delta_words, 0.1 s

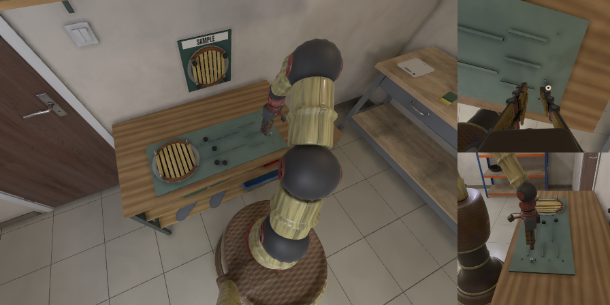R 215 842 647, -1 100 0, 77 0 64, 29. Camera 939, 0 86 51, 100 0 0

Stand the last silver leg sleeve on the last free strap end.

R right 34 down 4 away 17 ccw 6
